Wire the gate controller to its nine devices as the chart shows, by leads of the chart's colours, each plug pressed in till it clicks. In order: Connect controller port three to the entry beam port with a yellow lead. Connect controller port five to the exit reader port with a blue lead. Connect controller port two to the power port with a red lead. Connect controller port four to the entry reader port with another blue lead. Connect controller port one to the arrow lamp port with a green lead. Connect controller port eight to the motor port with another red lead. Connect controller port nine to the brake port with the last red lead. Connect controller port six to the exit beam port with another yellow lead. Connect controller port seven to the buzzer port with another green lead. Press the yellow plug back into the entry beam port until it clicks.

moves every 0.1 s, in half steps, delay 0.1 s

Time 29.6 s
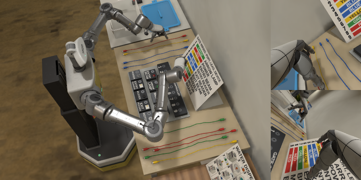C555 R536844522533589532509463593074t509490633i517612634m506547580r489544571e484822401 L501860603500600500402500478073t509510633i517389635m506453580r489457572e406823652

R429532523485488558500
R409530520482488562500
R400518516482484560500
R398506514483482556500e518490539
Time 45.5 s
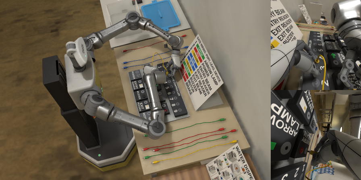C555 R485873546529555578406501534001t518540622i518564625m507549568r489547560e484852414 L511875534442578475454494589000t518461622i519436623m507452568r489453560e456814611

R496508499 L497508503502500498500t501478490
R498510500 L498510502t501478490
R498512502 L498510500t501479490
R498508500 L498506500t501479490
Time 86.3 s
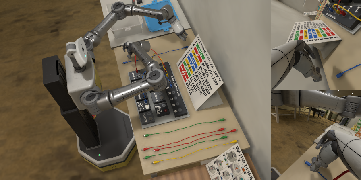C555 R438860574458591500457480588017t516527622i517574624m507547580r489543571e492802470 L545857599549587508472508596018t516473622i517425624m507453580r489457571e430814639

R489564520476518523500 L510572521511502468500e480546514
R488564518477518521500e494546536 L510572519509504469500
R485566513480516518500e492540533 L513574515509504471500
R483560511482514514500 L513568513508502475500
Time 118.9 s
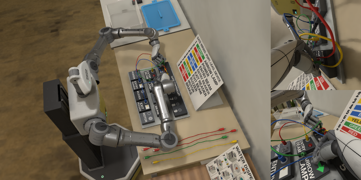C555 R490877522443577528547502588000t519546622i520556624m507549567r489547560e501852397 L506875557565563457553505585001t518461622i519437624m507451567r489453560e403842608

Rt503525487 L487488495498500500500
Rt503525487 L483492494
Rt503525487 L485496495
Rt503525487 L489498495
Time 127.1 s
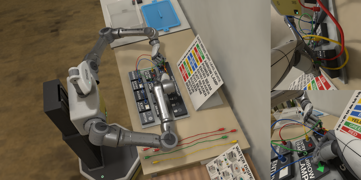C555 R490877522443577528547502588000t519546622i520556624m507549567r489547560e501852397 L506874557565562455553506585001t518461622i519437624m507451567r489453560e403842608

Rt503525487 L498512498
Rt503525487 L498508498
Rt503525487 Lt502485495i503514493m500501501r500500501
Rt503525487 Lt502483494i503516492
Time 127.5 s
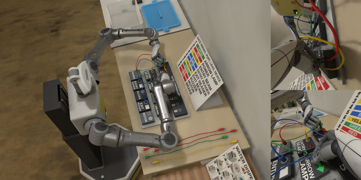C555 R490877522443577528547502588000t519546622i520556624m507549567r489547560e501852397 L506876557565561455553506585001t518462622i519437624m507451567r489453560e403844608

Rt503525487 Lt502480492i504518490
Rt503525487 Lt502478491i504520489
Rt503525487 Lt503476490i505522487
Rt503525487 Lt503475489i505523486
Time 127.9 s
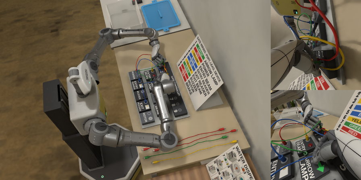C555 R490877522443577528547502588000t519546622i520556624m507549567r489547560e501852397 L506876557565561455553506585000t518461622i519438623m507452568r489453560e403844608

Rt503525487 Lt503475489
Rt503525487 Lt503475489
Rt503525487 Lt503475489
Rt503525487 Lt503475489
Rt503525487 Lt503475489
Rt503525487 Lt503475488
Rt503525487 Lt503475488
Rt503525487 Lt503475489
Rt503525487 Lt503475489
Rt503525487 Lt503475489
Rt503525487 Lt503475489
Rt503525487 Lt503475489
Rt503525487 Lt503475489
Rt503525487 Lt503475489
Rt503525487 Lt503475489
Rt503525487 Lt503475489
Rt503525487 Lt503475489
Rt503525487 Lt503475489
Rt503525487 Lt503475489
Rt503525487 Lt503475489
Rt503525487 Lt503475489
Rt503525487 Lt503475489
Rt503525487 Lt503475489
Rt503525487 Lt503475489
Rt503525487 Lt503475489
Rt503525487 Lt503475489
Rt503525487 Lt503475489
Rt503525487 Lt503475489
Rt503525487 Lt503475489
Rt503525487 Lt503475489
Rt503525487 Lt503475489
Rt503525487 Lt503475489
Rt503525487 Lt503475489
Rt503525487 Lt503475489
Rt503525487 Lt503475489
Rt503525487 Lt503475489
Rt503525487 Lt503475489
Rt503525487 Lt503475489
Rt503525487 Lt503475489
Rt503525487 Lt503475489
Rt503525487 Lt503475489
Rt503525487 Lt503475489
Rt503525487 Lt503475489
Rt503525487 Lt503475489
Rt503525487 Lt503475489
Rt503525487 Lt503475489
Rt503525487 Lt503475489
Rt503525487 Lt503475489
Rt503525487 Lt503475489
Rt503525487 Lt503475489
Rt503525487 Lt503475489
Rt503525487 Lt503475489
Rt503525487 Lt503475489
Rt503525487 Lt503475489
Rt503525487 Lt503475489
Rt503525487 Lt503475489
Rt503525487 Lt503475489
Rt503525487 Lt503475489
Rt503525487 Lt503475489
Rt503525487 Lt503475489
Rt503525487 Lt503475489
Rt503525487 Lt503475489
Rt503525487 Lt503475489
Rt503525487 Lt503475489
Rt503525487 Lt503475489
Rt503525487 Lt503475489
Rt503525487 Lt503475489
Rt503525487 Lt503475489
Rt503525487 Lt503475489
Rt503525487 Lt503475489
Rt503525487 Lt503475489
Rt503525487 Lt503475489
Rt503525487 Lt503475489
Rt503525487 Lt503475489
Rt503525487 Lt503475489
Rt503525487 Lt503475489
Rt503525487 Lt503475489
Rt503525487 Lt503475489
Rt503525487 Lt503475489
Rt503525487 Lt503475489
Rt503525487 Lt503475489
Rt503525487 Lt503475489
Rt503525487 Lt503475489
Rt503525487 Lt503475489
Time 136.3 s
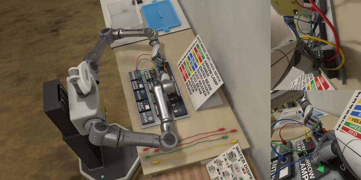C555 R490877522443577528547502588000t519546622i520556624m507549567r489547560e501852397 L506876557565561455553506585000t518461622i519438623m507452568r489453560e403844608

Rt503525487 Lt503475489
Rt503525487 Lt503475489
Rt503525487 L498500498t503475489
Rt503525487 L498492498t503475489
Rt503525487 L499488496508500502500t503475488e512484501
Rt503525487 L499488496520500504500t502478490i504521488e514468503
Rt503525487 L499496496523500505500t502483493i503516492m500499499r500500499
Rt503525487 L499504496t501487495i502513494
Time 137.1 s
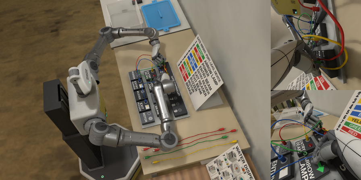C555 R491877523443577528547502588000t519546622i520556624m507549567r489547560e501852397 L506874557564565459553502585000t518461622i519438624m507452568r489453560e404840608

Rt503525487 L498510498t501488496i502512495
Rt503525487 L497510497t501488495
Rt503525487 L497506497t501488495i502512494
Rt503525487 L498504498t501485494i502515492
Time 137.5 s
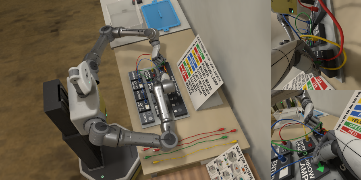C555 R490877522443577528547503588000t519546622i520556624m507549567r489547560e501852397 L506876556563568463553498585001t518461623i519437624m507451567r489453560e405839608

Rt503525487 Lt502483493i503517491
Rt503525487 Lt502481492i504519490
Rt503525487 Lt503478491i504521488r500500501
Rt503525487 Lt503477489i502523486
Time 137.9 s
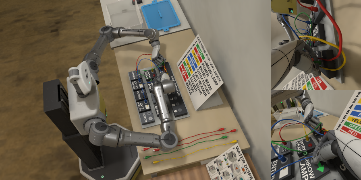C555 R490877522443577528547502588000t519546622i520556624m507549567r489547560e501852397 L506877556563568463553498585001t518461622i522437624m507451567r489453560e405839608

Rt503525487 Lt502478490i504521488
Rt503525487 Lt503476489i505522486
Rt503525487 Lt502478490i504521488
Rt503525487 Lt502480491i503519489r500500499
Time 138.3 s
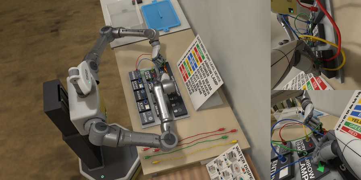C555 R490877522443577528547502588000t519546622i520556624m507549567r489547560e501852397 L506877557563568463553498585001t518461622i519438624m507451567r489453560e405839608

Rt503525487 Lt502479491i504520489
Rt503525487 Lt503476489i504523486
Rt503525487 Lt503475488
Rt503525487 Lt503477490i504521487
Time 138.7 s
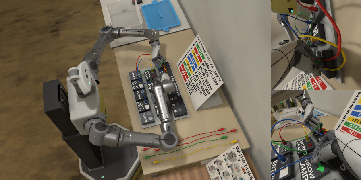C555 R490877522443577528547502588000t519546622i520556624m507549567r489547560e501852397 L506877556563568463553498585001t518461622i519438624m507451567r489453560e405839608

Rt503525487 Lt502481492i504518490
Rt503525487 Lt501486495i502513494
Rt503525487 Lt501488496i502512495
Rt503525487 Lt501488496
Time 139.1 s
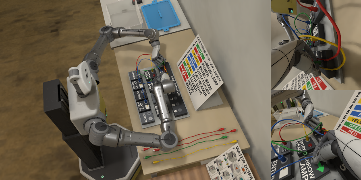C555 R490877522443577528547502588000t519546622i520556624m507549567r489547560e501852397 L506877557563568463553498585001t518461622i519438624m507451567r489453560e405839608

Rt503525487 Lt501486495i502513494
Rt503525487 Lt502485494i503514493
Rt503525487 Lt502483493i504517491
Rt503525487 Lt502480491i504519489r500500501
Rt503525487 Lt502479490i502521487
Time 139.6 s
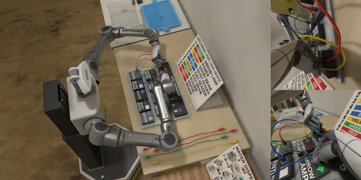C555 R490877522443577528547502588000t519546622i520556624m507549567r489547560e501852397 L506877556563568463553498585000t518461623i524438624m507451567r489453560e405839608

Rt503525487 Lt502476489i499522486
Rt503525487 Lt503475488i503523485
Rt503525487 Lt503476488i504523486
Rt503525487 Lt502481492i503518490r500500499
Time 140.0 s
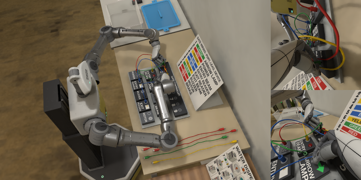C555 R490877522443577528547502588000t519546622i520556624m507549567r489547560e501852397 L506877557563568463553498585000t518461623i520438624m507451567r489453560e405839608

Rt503525487 Lt501487495i501513494
Rt503525487 Lt501487495i502512494
Rt503525487 Lt502484494i503514493
Rt503525487 Lt502481492i503517491
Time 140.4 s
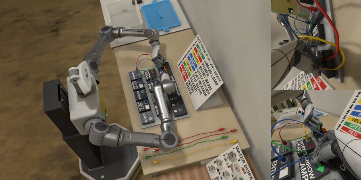C555 R490877523443577528547502588000t519546622i520556624m507549567r489547560e501852397 L506877557563568463553498585001t518462623i519438624m507451567r489453560e405839608

Rt503525487 L498504498t502479491i503519489
Rt503525487 L498510498t502478490i501521487
Rt503525487 L500516498t503476489i499522486
Rt503525487 L500518498t503475488i502523485
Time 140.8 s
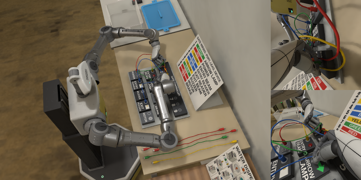C555 R490877522443577528547502588000t519546622i520556624m507549567r489547560e501852397 L506877557563568463553498585000t518461623i522438624m507451567r489453560e404839608

Rt503525487 L500520498t503475488
Rt503525487 L501520496t503475488
Rt503525487 Lt503474488i505523486r500500501
Rt503525487 Lt503474488
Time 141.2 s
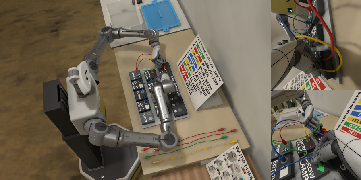C555 R490877522443577528547502588000t519546622i520556624m507549567r489547560e501852397 L506878557563568463553498585001t518462622i519438623m507451567r489453560e404840608

Rt503525487 Lt503474488
Rt503525487 Lt503474488
Rt503525487 Lt503474488
Rt503525487 Lt503474488
Rt503525487 Lt503474488
Rt503525487 Lt503474488
Rt503525487 Lt503474488
Rt503525487 Lt503474488
Rt503525487 Lt503474488
Rt503525487 Lt503474488
Rt503525487 Lt503474488
Rt503525487 Lt503474488
Rt503525487 Lt503474488
Rt503525487 Lt503474488
Rt503525487 Lt503474488
Rt503525487 Lt503474488
Rt503525487 Lt503474488
Rt503525487 Lt503474488
Rt503525487 Lt503474488
Rt503525487 Lt503474488
Rt503525487 Lt503474488
Rt503525487 Lt503474488
Rt503525487 Lt503474488
Rt503525487 Lt503474488
Rt503525487 L500516498t503474488
Rt503525487 L500518498t503474488
Rt503525487 L501520496t503474488
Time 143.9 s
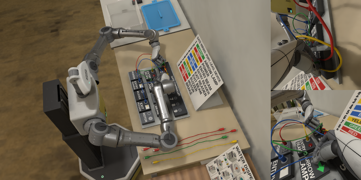C555 R490877522443577528547502588000t519546622i520556624m507549567r489547560e501852397 L506879557563568463553498585001t518462622i519438623m507451567r489453560e404841608

Rt503525487 L501522496t503474488
Rt503525487 Lt503474488
Rt503525487 Lt503474488
Rt503525487 Lt503474488
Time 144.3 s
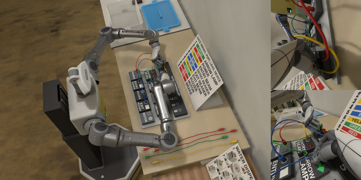C555 R490877522443577528547502588000t519546622i520556624m507549567r489547560e501852397 L506880557563568463553498585001t518462622i519438623m507451567r489453560e404841608

Rt503525487 Lt503474488
Rt503525487 Lt503474488
Rt503525487 Lt503474488
Rt503525487 Lt503474488
Rt503525487 Lt503474488
Rt503525487 Lt503474488
Rt503525487 Lt503474488
Rt503525487 Lt503474488
Rt503525487 Lt503474488
Rt503525487 Lt503474488
Rt503525487 Lt503474488
Rt503525487 Lt503474488
Rt503525487 Lt503474488
Rt503525487 Lt503474488
Rt503525487 Lt503474488
Rt503525487 Lt503474488
Rt503525487 Lt503474488
Rt503525487 Lt503474488
Rt503525487 Lt503474488
Rt503525487 Lt503474488
Rt503525487 Lt503474488
Rt503525487 Lt503474488
Rt503525487 Lt503474488
Rt503525487 Lt503474488
Rt503525487 Lt503474488
Rt503525487 Lt503474488
Rt503525487 Lt503474488
Rt503525487 Lt503474488
Rt503525487 Lt503474488
Rt503525487 Lt503474488
Rt503525487 Lt503474488
Rt503525487 Lt503474488
Rt503525487 Lt503474488
Rt503525487 Lt503474488
Rt503525487 Lt503474488
Rt503525487 Lt503474488
Rt503525487 Lt503474488
Rt503525487 Lt503474488
Rt503525487 Lt503474488
Rt503525487 Lt503474488
Rt503525487 Lt503474488
Rt503525487 Lt503474488
Rt503525487 Lt503474488
Rt503525487 Lt503474488
Rt503525487 Lt503474488
Rt503525487 Lt503474488
Rt503523488 Lt503475489m500501501
Rt502516491i504484488m500500502r500499502 Lt502481492i503516491m500501503r500501502
Rt499499497i500501496m500499505r500499505 L501512496t500496497i501503497m500502508r500501505
Rt497485500i498514499m500497509r500497509 L501510496t499507500i499491500r500503509
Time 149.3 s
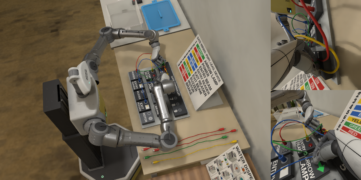C555 R490877522443577528547502588000t519546622i520556624m507549568r489546561e501852397 L506879557563568463553498585000t518462622i522438623m507452569r489454562e405841608

Rt497484501i498516501m500499506r500499507 L498510498t499509500i496489500m499500507
Rm500500504r500499506 Lt498510501i497487502m499500506r500501505
Rm500500502r500499505 L499502496t499508501i497488503r500500503
Rm499500505 Li497490503
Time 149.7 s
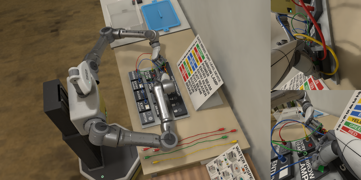C555 R490877522443577528547503588013t516530622i518571624m507547576r489544570e501852397 L506880557563568462553498585012t516470622i518430622m506453578r489456570e405841608

R498498498500498498500r500499503 L498500498
R497484497505492489500 L492492500i498496502
R496468499507482479500 L485482505
R494458499510478474500r500500499 L480474508t500499500i499500501
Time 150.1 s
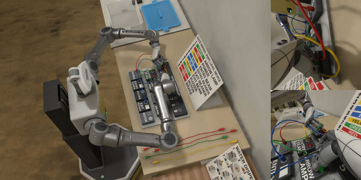C555 R491877522444578528545500589014t516530622i518572624m506547580r489543574e501851397 L506880557563568463553498585019t516473623i517423624m506453580r489456572e404841608

R494458499510476472500r500500498 L479472510t500497500i500504499
R494458499510476472500 L480472508i501505499
R496458499510476474500 L482470508
R495458497510476474500 L482470508e491480504
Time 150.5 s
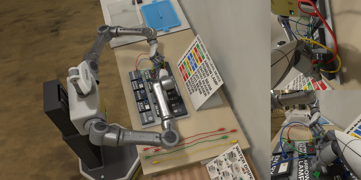C555 R490868522457586525528486595014t516529622i518572624m506547580r489543572e503845398 L502874559563568463553498585016t516472623i517425624m506453580r489456572e400837609

R495458497510476472500 L482470506i500502499e491478504
R495458497510476472500 L484470507i500501499
R495458497509476471500 L486470507
R495458497508476473500 L486468507
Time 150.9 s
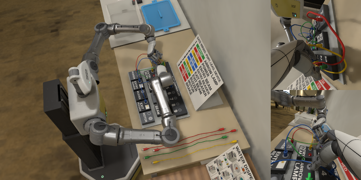C555 R490860522470592525507476597014t516529622i518572624m506547580r489543572e505838398 L498869561563568463553498585014t516471623i518427624m506453580r489456572e397832611

R495460497510476474500 L487468505
R495460497510476472500 L489468504
R495460497510476472500 L489466504
R495460497510476474500 L489466504
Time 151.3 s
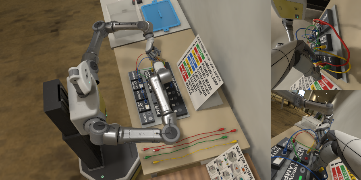C555 R490851522487595528482470594014t516529622i518572624m506547580r489543572e506831399 L496861563563568463553498585014t516471623i518427624m506453580r489456572e394828611

R495460497510476474500 L491466504
R495460497509476471500 L493466503
R495460497509476471500 L494466501
R493460496510476472500 L496466501
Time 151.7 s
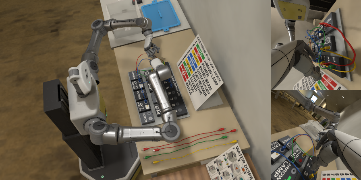C555 R490843522501594534460469586014t516529622i518572624m506547580r489543572e506825400 L494854564563568463553498585014t516471623i518427624m506453580r489456572e393825611

R491462496510476474500e501494506 L496466501e506486499
R487468495510476474500e501480506 L496464501
R482476498508476473500 L498464502
R480498498509476471500 L498466502
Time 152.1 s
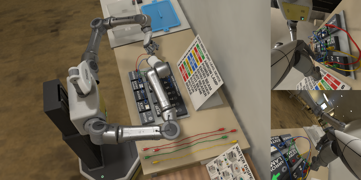C555 R489836523511591541442472577014t516529622i518572624m506547580r489543572e506823400 L494848565563568463553498585014t516471623i518427624m506453580r489456572e393821611

R482522498510476472500 L498464502
R484538496510476474500 L498464500
R486538497510476474500 L498466500
R486540497510476472500 L495466503
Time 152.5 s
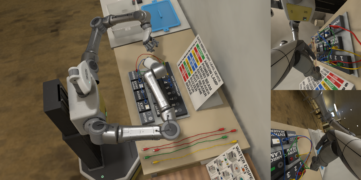C555 R486840523522583551423483562014t516529622i518572624m506547580r489543572e506826400 L494840566563568463553498585014t516471623i518427624m506453580r489456572e394819611

R488540497510476472500 L495466505
R489540495510476472500 L494474509
R491540496508476473500 L495488513
R495540497506472483500 L494504517
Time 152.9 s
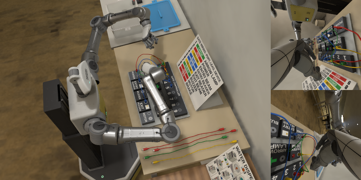C555 R484847523528575560413494548014t516529622i518572624m506547580r489543572e506830399 L493835567563568463553498585014t516471623i518427624m506453580r489456572e394817611

R497538497504466493500 L492516519
R498538498502462498500 L492524519
R497538497502462500500 L492526519e496504501
R498536500502462500500 L492526517
